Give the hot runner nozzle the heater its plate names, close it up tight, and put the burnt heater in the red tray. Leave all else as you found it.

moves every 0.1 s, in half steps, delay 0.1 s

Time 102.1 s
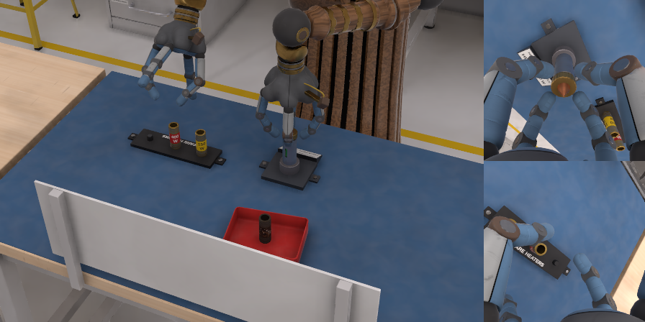C540 R446779643476578442408500539046t500467679i646500657m500533678r357500660e441729786 L519791622500600500499500400045t500532678i532500679m500468678r468500679e602732685

L504498502500398500500
L504498502500400500500
L502498500500402500500
L502498500500404500500
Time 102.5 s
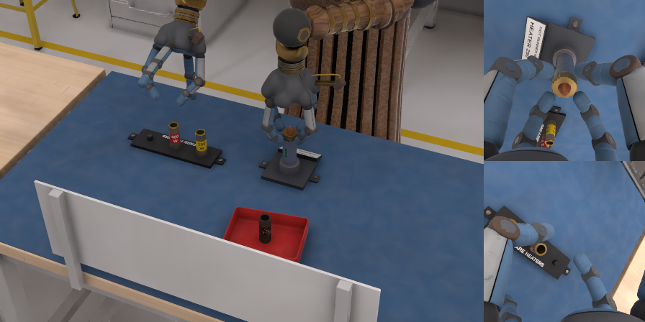C540 R447779643476578442408500539046t500467679i646500657m500533678r357500660e441729786 L519791622499600500576501435045t500533678i532500679m500467679r468500679e597734690

L504500502500404498500
L502500502500404500500
L502498502500404500500
L502498502500404500500
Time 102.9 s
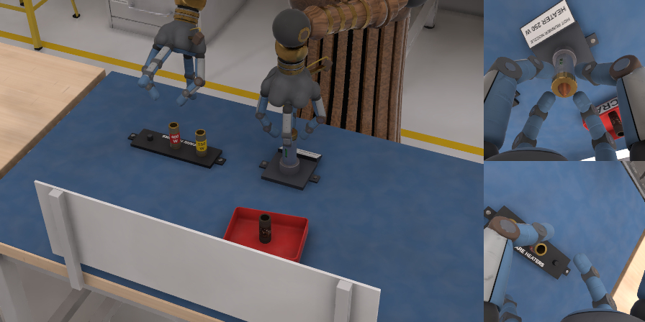C540 R447779643476578442408500539046t500467679i646500657m500533678r357500660e441729786 L519791622500600500600500504045t500533678i532500679m500467679r468500679e594734693

L504498500500404500500
L504498500500404500500
L504498502500404500500
L502498502500404500500
